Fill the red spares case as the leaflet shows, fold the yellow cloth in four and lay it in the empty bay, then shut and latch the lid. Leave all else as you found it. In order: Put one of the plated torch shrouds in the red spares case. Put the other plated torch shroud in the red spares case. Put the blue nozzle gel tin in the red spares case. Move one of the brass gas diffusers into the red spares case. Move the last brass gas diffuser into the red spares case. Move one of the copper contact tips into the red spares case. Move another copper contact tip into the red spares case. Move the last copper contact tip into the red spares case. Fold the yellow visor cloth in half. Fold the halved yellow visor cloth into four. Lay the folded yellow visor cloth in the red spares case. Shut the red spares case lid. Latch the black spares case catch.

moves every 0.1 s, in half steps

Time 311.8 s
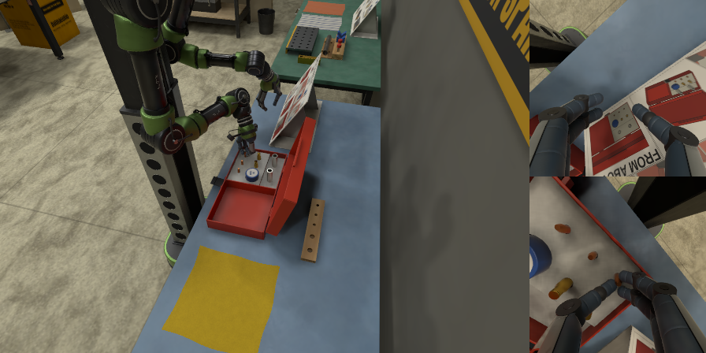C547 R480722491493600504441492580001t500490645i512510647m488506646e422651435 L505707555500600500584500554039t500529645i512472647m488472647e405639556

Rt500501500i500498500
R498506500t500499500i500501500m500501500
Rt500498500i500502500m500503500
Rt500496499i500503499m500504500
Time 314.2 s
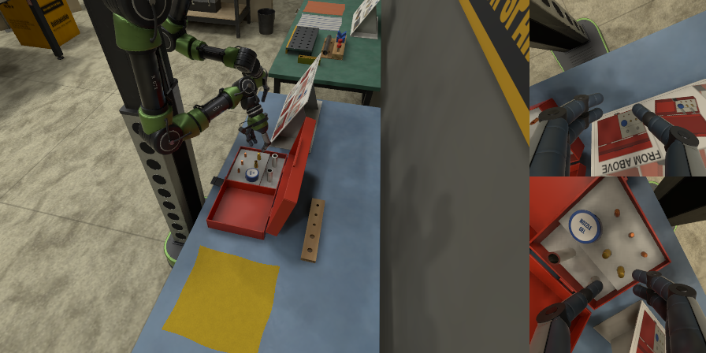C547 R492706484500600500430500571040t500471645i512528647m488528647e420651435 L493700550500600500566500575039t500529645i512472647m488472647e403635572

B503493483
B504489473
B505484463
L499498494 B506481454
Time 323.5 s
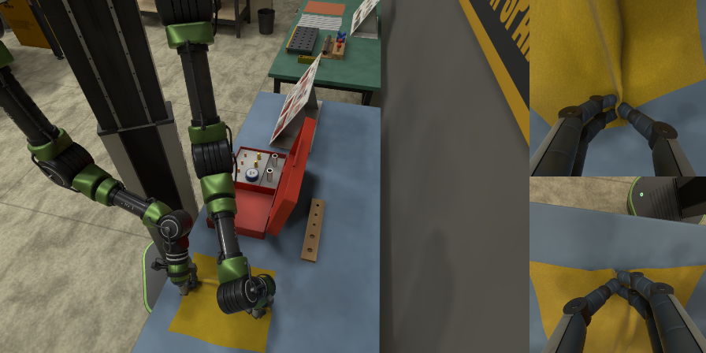C547 R441732351506600498504502600000t500495647i512507648m488504649e363650402 L497732335502600500569499573000t500509646i512491647m488495648e465640398

Rt500510496i500494497m500492496 Li500506500
Rt500516492i500491495m500488494 L500504503i500506500
Rt500521489i500487493m500484492 Lt500496498i500503498m500505498
Lt500489495i500507496m500510496
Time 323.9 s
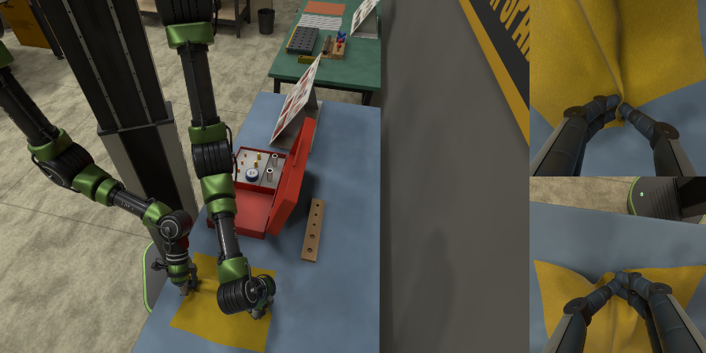C547 R441732351506600498504502600000t500497646i512504646m488503648e363650402 L496732334502600500569499573000t500510646i512495647m488493647e465640398

Lt500484492i500511494m500514494
Ri500489495 Lt500483492m500514494
R496502502 L500502503
R494492498497500497500 L498492499496500502500
R492478491491498492500 L498478493492500503500
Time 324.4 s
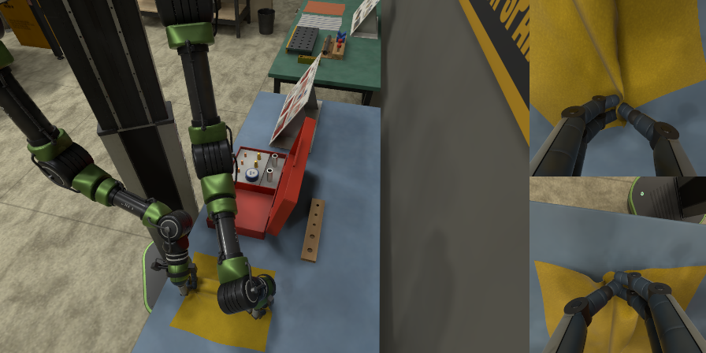C547 R441732350507600497504503600000t500498645i512504646m488502647e363650402 L496732334501600499569500573000t500509645i512494646m488495647e465640398

R489458482482496487500 L496456483486500507500
R489440477475494480500 L493438478483500507500
R487430473472492478500 L491428474479498508500
R485426471471492475500 L491426474479498508500
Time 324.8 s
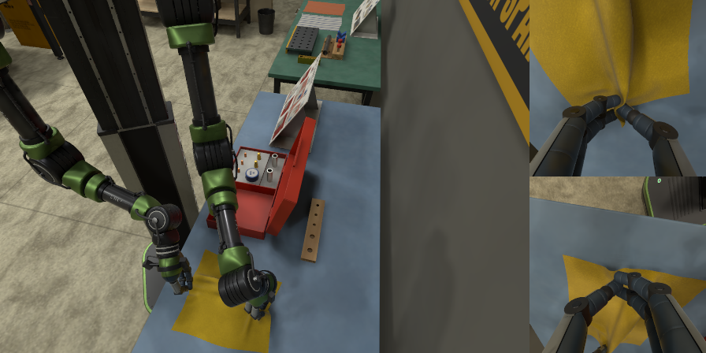C547 R439722346518597484501516599000t500499645i512504646m488502647e354651406 L496722330497599489568510573000t500507645i512495646m488495647e464643404

R487426470470492474500 L492426472480500511500
R488426468470492474500t500496500i500502500m500502499 L491426471480500511500
R488428468469492475500 L491426471480500511500
R488428468469492475500t500497500 L491426471480500511500
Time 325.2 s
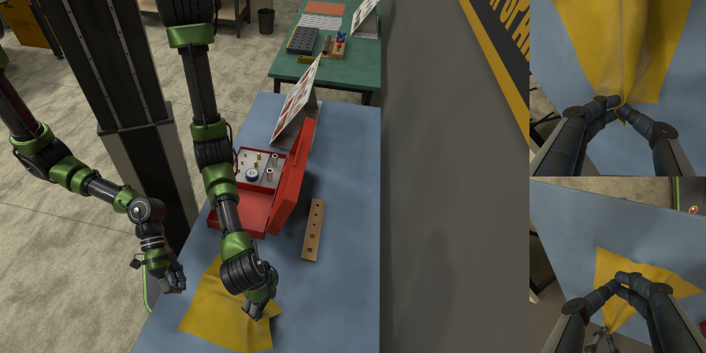C547 R438710340533589469500532595000t500495645i512505646m488504647e344651411 L494710325491597477567523571000t500507645i512495646m488494647e464645408

R488428471470494477500t500502499i500498500m500498499 L492426472480500511500
R488430471470494477500 L492430472481500510500
R491444476476494479500 L494442479483500507500
R492458482482496484500t500501500i500499500m500499500 L496456483488498505500
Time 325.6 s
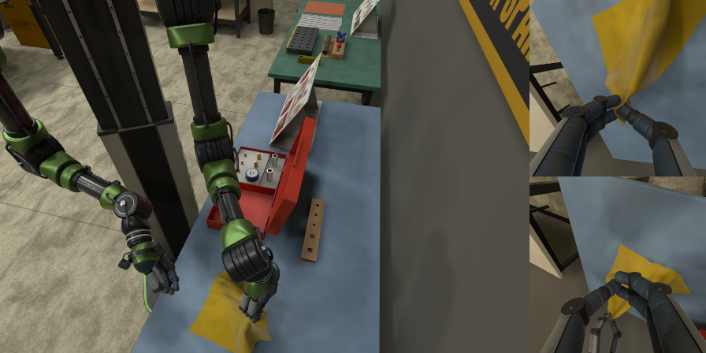C547 R436698335545579458502547588000t500496645i512504647m488504647e337650415 L493698320486593467565534568000t500507645i512496646m488494647e464645409

R495476490489498491500 L497474492
L498488496496500502500
Rt500501500i500500499
Rt500500499m500499499
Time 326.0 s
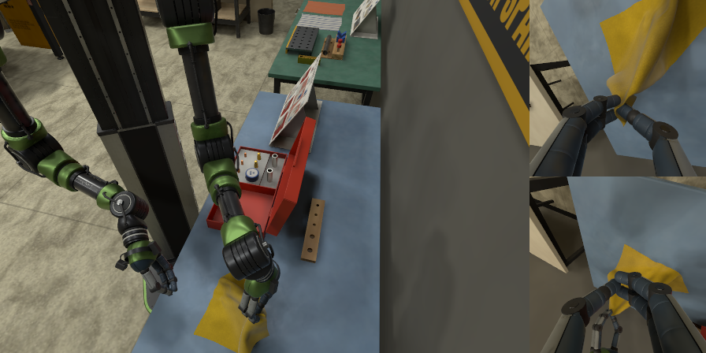C547 R436696334547576455503549587000t500496645i512505646m488504647e336650416 L493696319485592465565536567000t500507645i512496646m488494647e464645409

Ri500500499
Rt500501499i500499500
R499498502t500503499i500498500m500498499
hold
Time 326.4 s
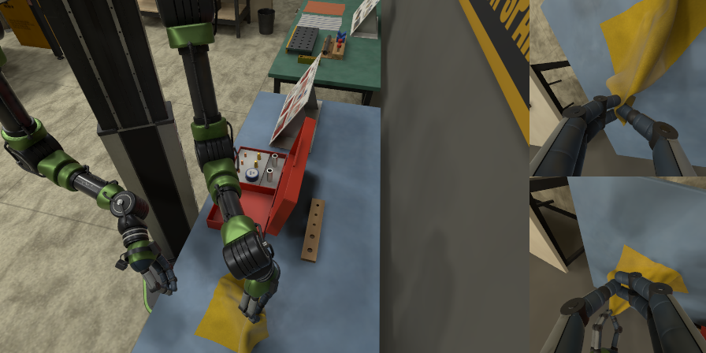C547 R436696334547576455503549587000t500496645i512505646m488504646e336650416 L493696319485592465565536567000t500507645i512496646m488494647e464645409

hold
Rt500501500i500499500
hold
Rm500499500
hold
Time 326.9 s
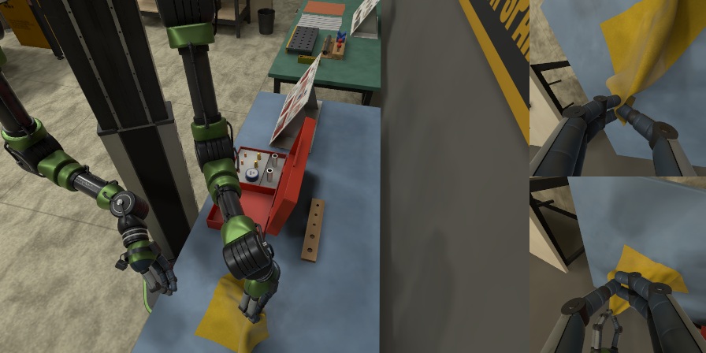C547 R436696334547576455503549587000t500496645i512505647m488504647e336650416 L493696319485592465565536567000t500507645i512496646m488494647e464645409

hold
Ri500500499
Rt500501499m500499499
hold
Ri500499500
Rt500502499i500498500m500498499
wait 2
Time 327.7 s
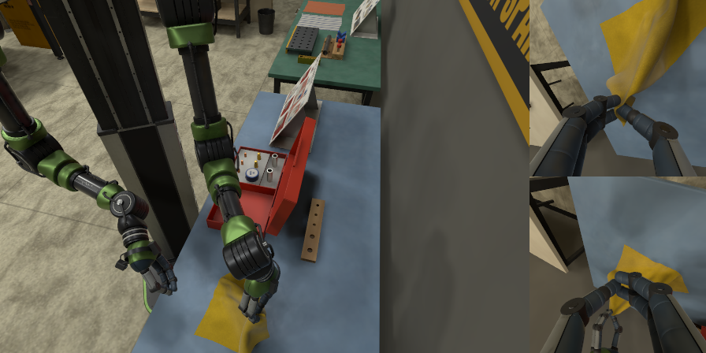C547 R436696334547576455503549587000t500496645i512505646m488504646e336650416 L493696319485592465565536567000t500507645i512496646m488494647e464645409

hold
hold
hold
hold
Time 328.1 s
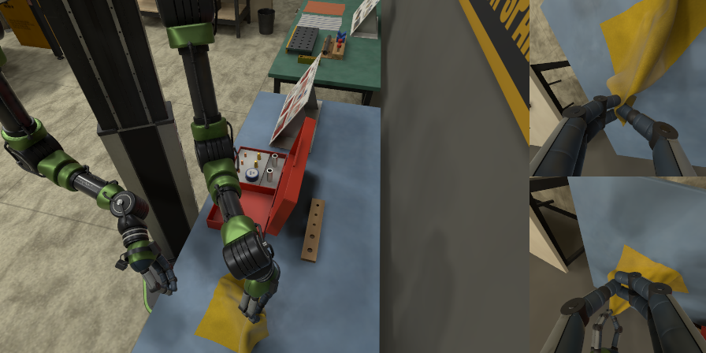C547 R436696334547576455503549587000t500496645i512504646m488504646e336650416 L493696319485592465565536567000t500507645i512496646m488494647e464645409

hold
hold
hold
hold
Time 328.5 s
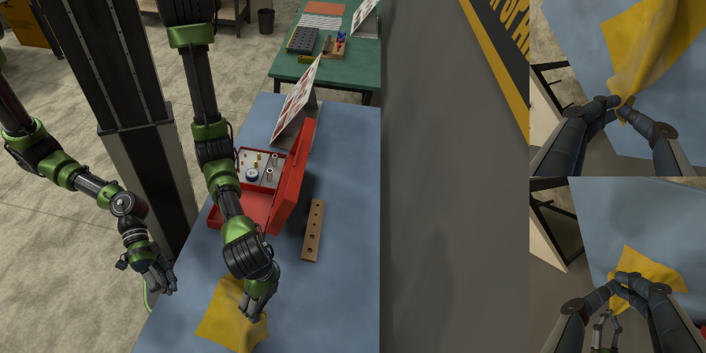C547 R436696334547576455503549587000t500496645i512504646m488504646e336650416 L493696319485592465565536567000t500507645i512496646m488494647e464645409

hold
hold
hold
hold
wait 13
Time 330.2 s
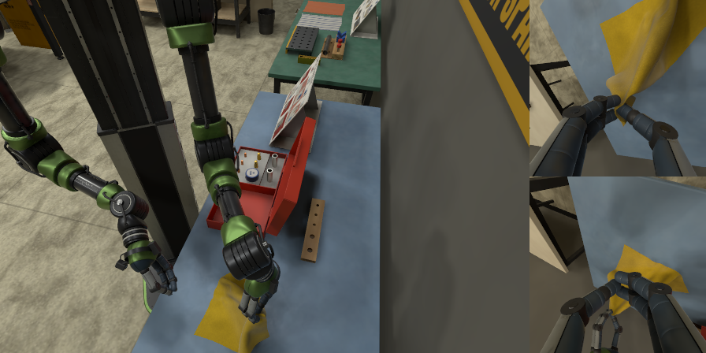C547 R436696334547576455503549587000t500496645i512504646m488504646e336650416 L493696319485592465565536567000t500507645i512496646m488494647e464645409

hold
hold
hold
hold
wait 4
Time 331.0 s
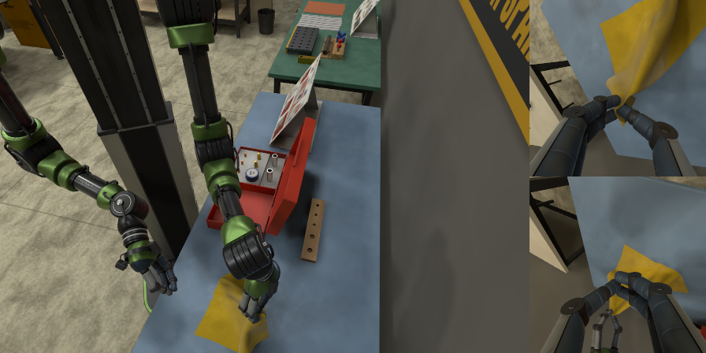C547 R436696334547576455503549587000t500496645i512504646m488504646e336650416 L493696319485592465565536567000t500507645i512496646m488494647e464645409

hold
hold
hold
hold
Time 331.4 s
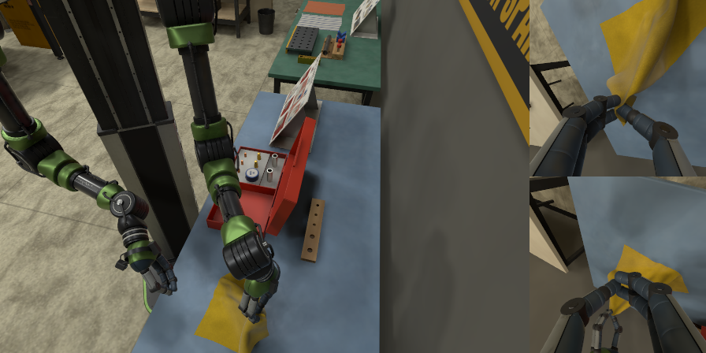C547 R436696334547576455503549587000t500496645i512504646m488504646e336650416 L493696319485592465565536567000t500507645i512496646m488494647e464645409

hold
hold
hold
hold
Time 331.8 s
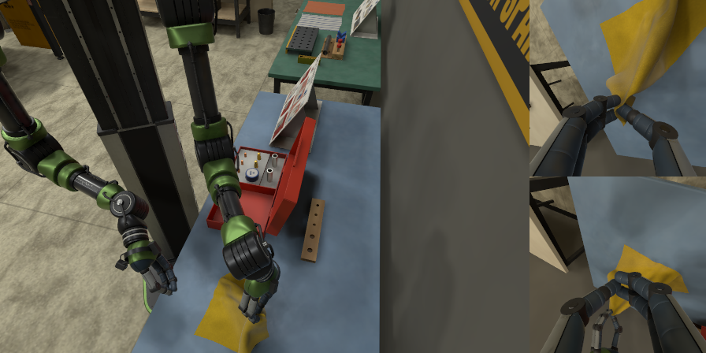C547 R436696334547576455503549587000t500496645i512504646m488504646e336650416 L493696319485592465565536567000t500507645i512496646m488494647e464645409

hold
hold
hold
hold
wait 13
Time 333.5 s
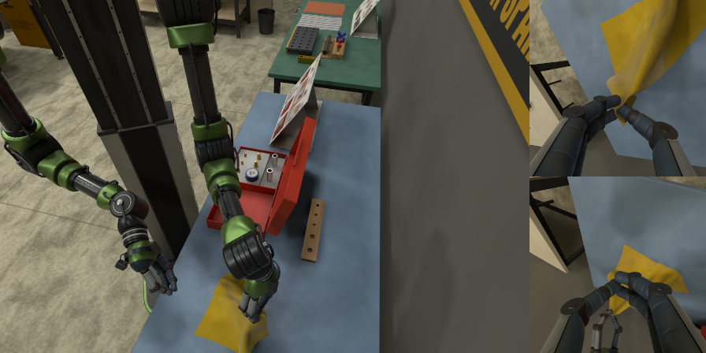C547 R436696334547576455503549587000t500496645i512504646m488504646e336650416 L493696319485592465565536567000t500507645i512496646m488494647e464645409

hold
hold
hold
hold
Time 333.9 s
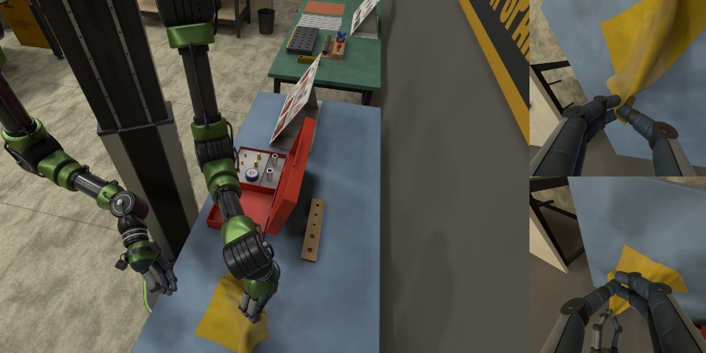C547 R436696334547576455503549587000t500496645i512504646m488504646e336650416 L493696319485592465565536567000t500507645i512496646m488494647e464645409

hold
hold
hold
hold
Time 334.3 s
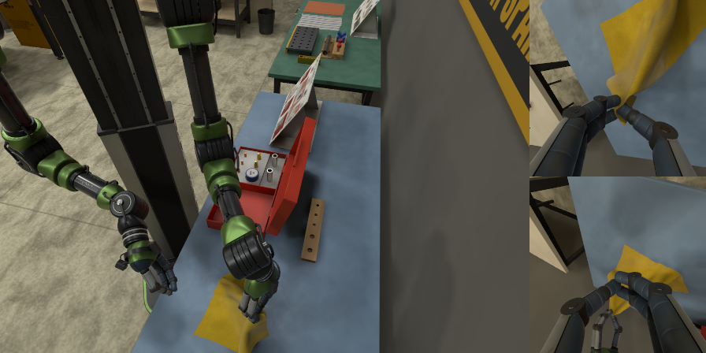C547 R436696334547576455503549587000t500496645i512504646m488504646e336650416 L493696319485592465565536567000t500507645i512496646m488494647e464645409

hold
hold
hold
hold
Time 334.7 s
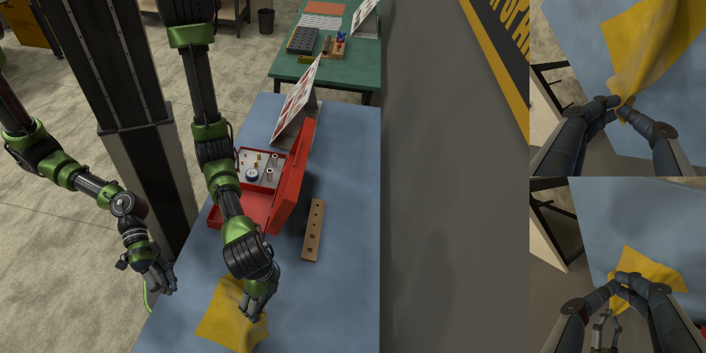C547 R436696334547576455503549587000t500496645i512504646m488504646e336650416 L493696319485592465565536567000t500507645i512496646m488494647e464645409

hold
hold
hold
hold
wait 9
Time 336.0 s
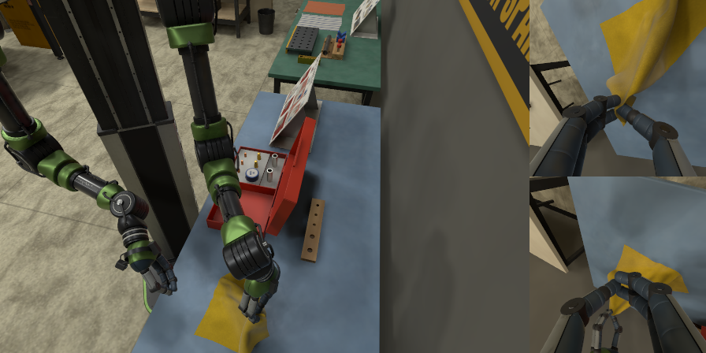C547 R436696334547576455503549587000t500496645i512504646m488504646e336650416 L493696319485592465565536567000t500507645i512496646m488494647e464645409

hold
hold
hold
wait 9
R513508509t500501500i500500499m500499500
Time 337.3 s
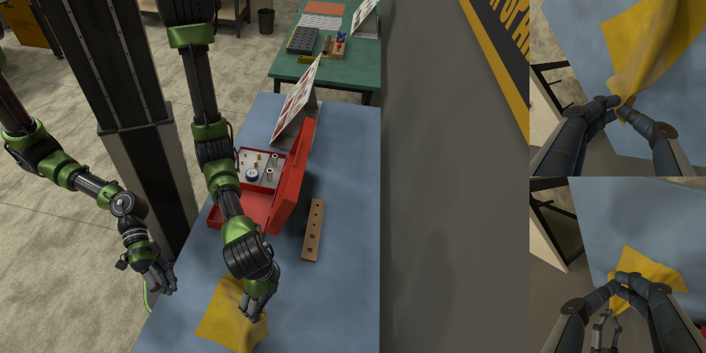C547 R436696334547576455503549587000t500496645i512504646m488504646e336650416 L493696319485592465565536567000t500507645i512496646m488494647e464645409

R530520518t500492501i500508500m500508500
R553538530t500481501i500514500m500517500
R569554539t500476500i500520500m500523500
R582562545502500501500i500518500m500519500
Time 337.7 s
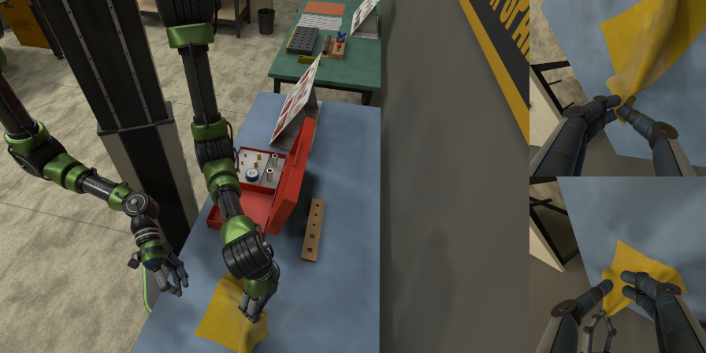C547 R443702337547576455503550587018t500481646i512515646m488516646e340651412 L493696319485592465565536567000t500507645i512496646m488494647e464645409

R585562548505500504500t500490500
R574554540512504508500
R559544530516506512500
R538532520521508516500
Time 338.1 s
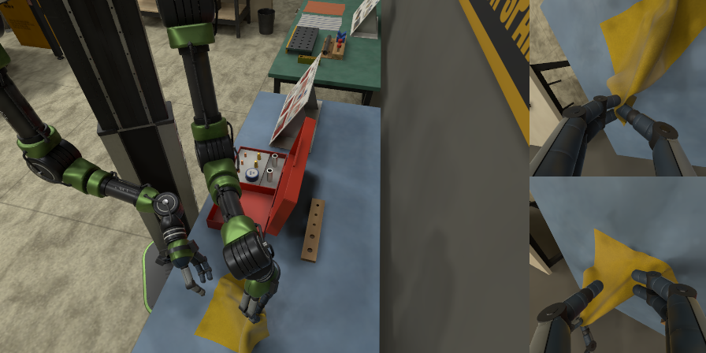C547 R456712344544580458503545589039t500471646i512527646m488528646e353651407 L493696319485592465565536567000t500507645i512496646m488494647e464645409

R524522513524508518500
R515516508524510518500
R513514503524510518500
R513514503524510518500
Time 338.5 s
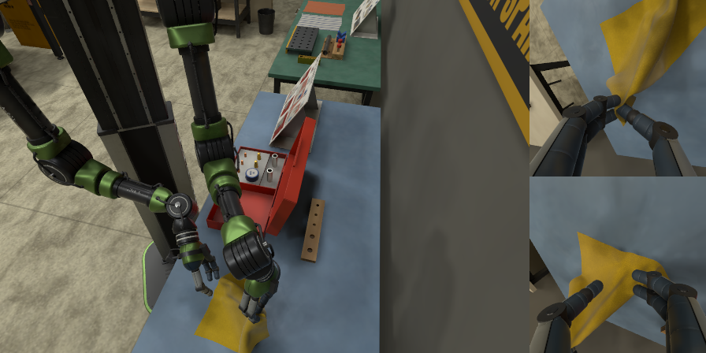C547 R460716346533588467504534594040t500471646i512528646m488528646e362650405 L493696319485592465565536567000t500507645i512496646m488494647e464645409

R513514503524510518500
R513514503524510518500
R513514503524510518500
R514514505524510518500
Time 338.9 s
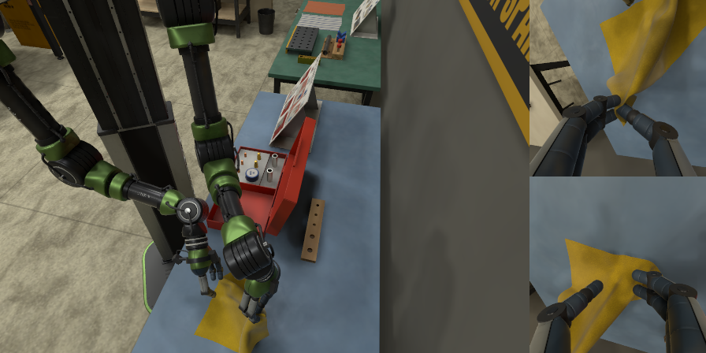C547 R462719346521595478507521598040t500471646i512528646m488528646e371648401 L493696319485592465565536567000t500507645i512496646m488494647e464645409

R514514505524510518500
R513514503524510518500
R511514502524510518500
R510512504521508516500
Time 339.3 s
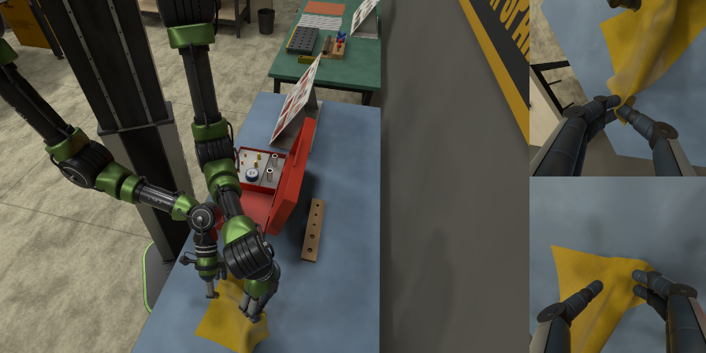C547 R465722347510599491511508599040t500471646i512528646m488528646e382644397 L493696319485592465565536567000t500507645i512496646m488494647e464645409

R507508504516506512500
R503504503
R499500502505502504500
hold
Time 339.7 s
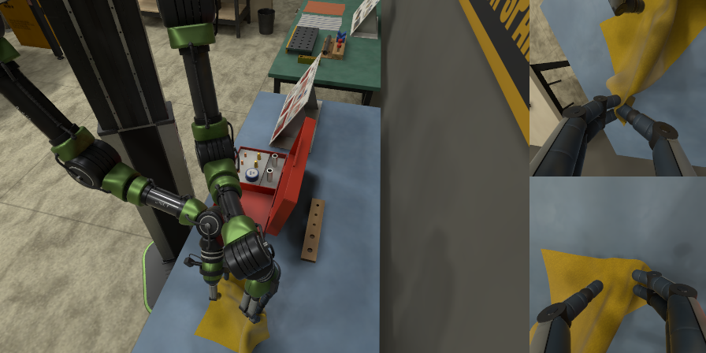C547 R466723348505600498514501599040t500471646i512528646m488528646e387642395 L493696319485592465565536567000t500507645i512496646m488494647e464645409

hold
R499500502
hold
hold
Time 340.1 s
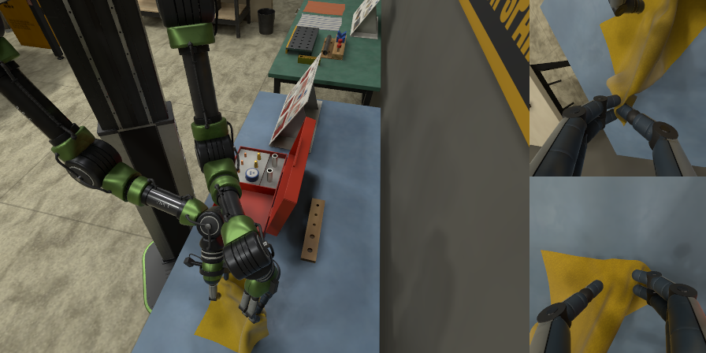C547 R466723348504600498514501599040t500471646i512528646m488528646e388641394 L493696319485592465565536567000t500507645i512496646m488494647e464645409

hold
hold
hold
R496496502
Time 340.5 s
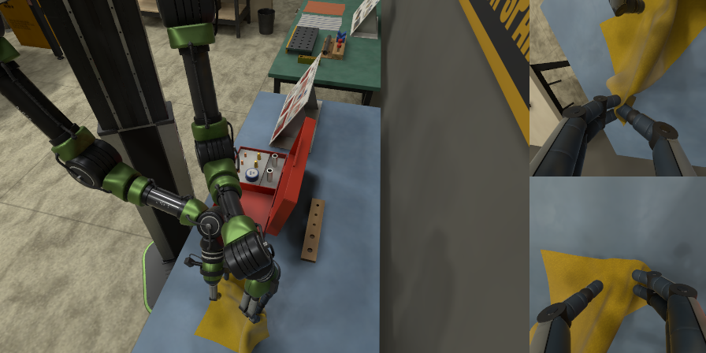C547 R466723348504600498514501599040t500471646i512528646m488528646e388641394 L493696319485592465565536567000t500507645i512496646m488494647e464645409

hold
hold
hold
hold
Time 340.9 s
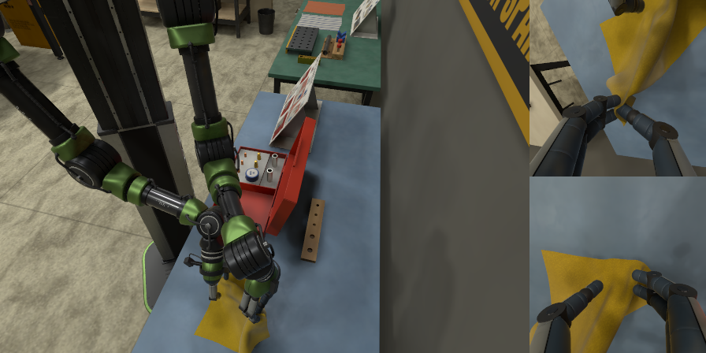C547 R465723348504600498514501599040t500471646i512528646m488528646e388642394 L493696319485592465565536567000t500507645i512496646m488494647e464645409

hold
hold
hold
hold
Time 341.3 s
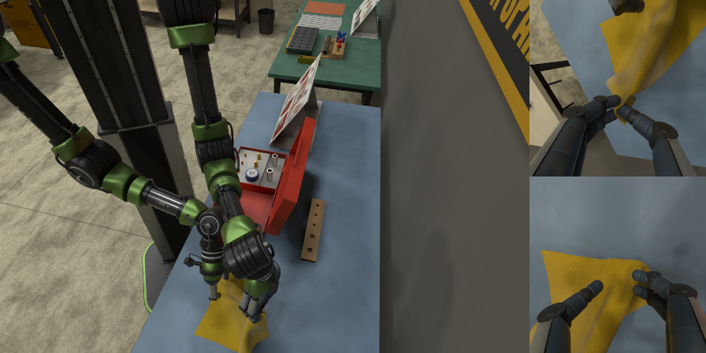C547 R465723348504600498514501599040t500471646i512528646m488528646e388642394 L493696319485592465565536567000t500507645i512496646m488494647e464645409

hold
hold
hold
hold
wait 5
